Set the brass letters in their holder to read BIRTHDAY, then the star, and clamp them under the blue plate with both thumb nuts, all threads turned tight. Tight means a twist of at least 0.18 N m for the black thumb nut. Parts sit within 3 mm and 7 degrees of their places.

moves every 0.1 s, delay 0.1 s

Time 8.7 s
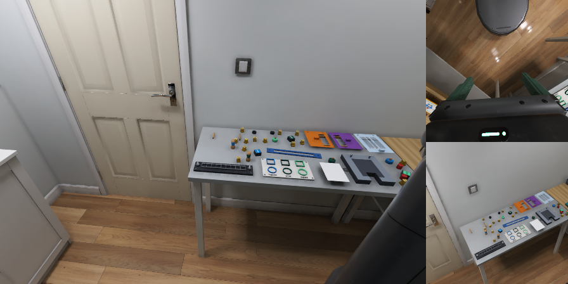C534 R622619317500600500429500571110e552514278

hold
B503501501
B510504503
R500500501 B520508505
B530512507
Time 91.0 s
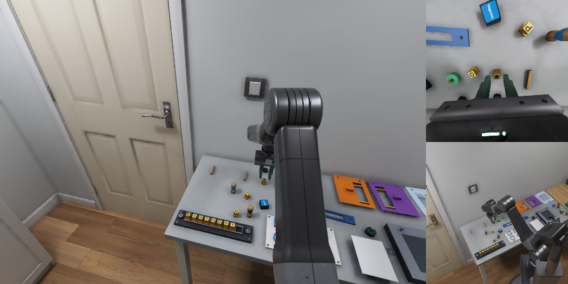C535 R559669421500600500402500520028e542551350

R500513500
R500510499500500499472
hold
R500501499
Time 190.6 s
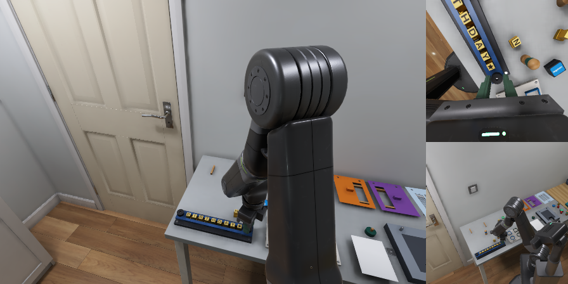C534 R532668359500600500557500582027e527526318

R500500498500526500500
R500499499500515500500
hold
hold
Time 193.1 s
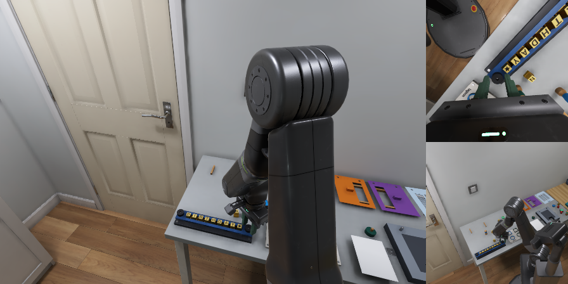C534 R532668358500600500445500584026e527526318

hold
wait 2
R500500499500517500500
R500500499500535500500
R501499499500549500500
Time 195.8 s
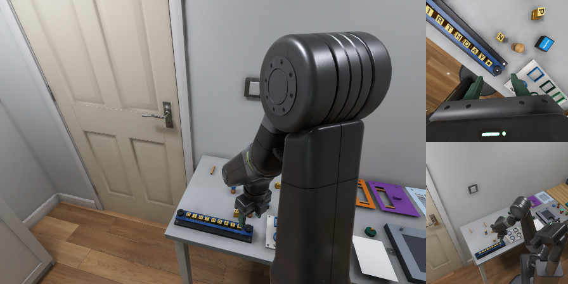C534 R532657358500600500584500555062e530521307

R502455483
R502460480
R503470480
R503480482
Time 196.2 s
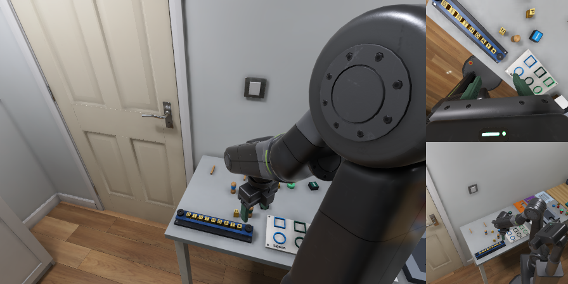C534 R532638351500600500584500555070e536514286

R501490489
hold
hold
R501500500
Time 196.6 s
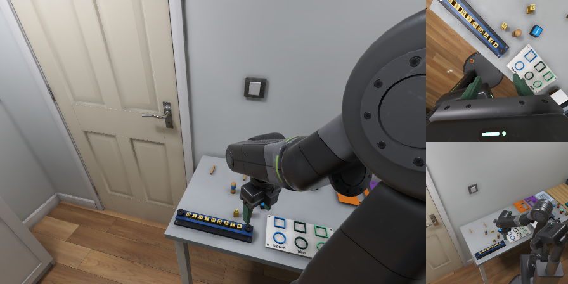C534 R533633347500600500584500555070e538513277

hold
hold
hold
hold
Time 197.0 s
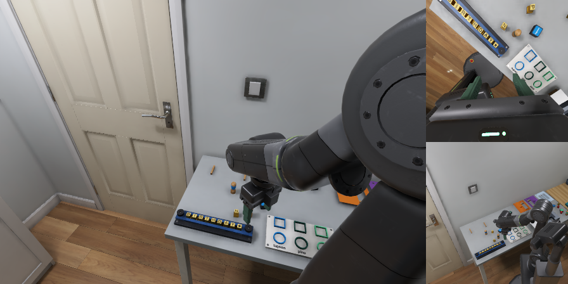C534 R533633347500600500584500555070e538513277

hold
hold
hold
hold
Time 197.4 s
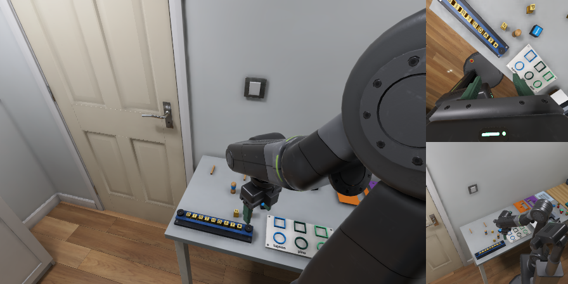C534 R533633347500600500584500555070e538513277

done
